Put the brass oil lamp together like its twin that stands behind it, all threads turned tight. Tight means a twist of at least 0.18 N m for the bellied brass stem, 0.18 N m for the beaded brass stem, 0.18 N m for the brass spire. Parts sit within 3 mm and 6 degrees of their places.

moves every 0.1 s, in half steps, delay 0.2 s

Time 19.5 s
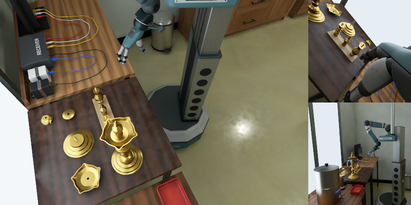C556 R476665422500600500420500440096t515488623i521606624m504606625e462534417

hold
B500500502
B500500506
B500500513
B500500520
B500500526
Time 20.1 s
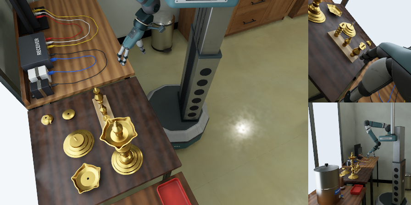C556 R476665422500600500421500439096t515488623i521606624m504606625e462534417

B500500532
B500500538
B500500543
R502500499 B500500549
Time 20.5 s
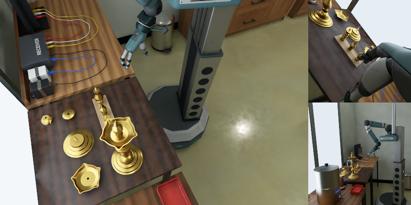C556 R480665417501600500426500433096t515488623i521606624m504606625e466534411

B500500554
B500500560
B500500564
B500500568
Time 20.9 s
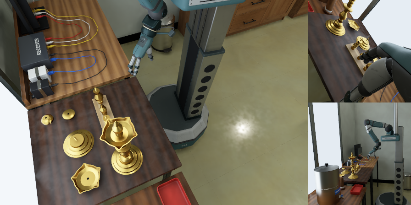C556 R488665408501600500437500423096t515488623i521606624m504606625e475534401

B500500572
B500500576
B500500579
B500500582
